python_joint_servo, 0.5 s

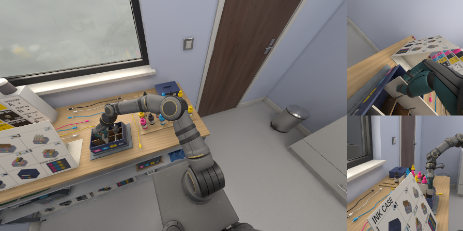R joints -1 57 54 79 -11 36 -53, 445 401 122, 0 9 -100, 0 100 9, 0, tips 13 32 105, 21 43 106, 6 43 106. Torso joints 544. Base. Camera 12 134 710, 59 -21 -78, -33 -94 0
arm.servo_j([-0.019, 0.989, 0.948, 1.371, -0.198, 0.622, -0.931])
arm.gripper.move(0.000)
arm.move_thumb(0.013, 0.032, 0.105)
arm.move_index(0.021, 0.043, 0.106)
arm.move_middle(0.006, 0.043, 0.106)
torso.move(0.544)
base.move(0.000, 0.000, 0.000)

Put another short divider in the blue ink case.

arm.servo_j([-0.023, 1.015, 0.937, 1.378, -0.205, 0.595, -0.944])
arm.move_thumb(0.015, 0.044, 0.100)
arm.move_index(0.019, 0.038, 0.104)
arm.move_middle(0.005, 0.037, 0.103)
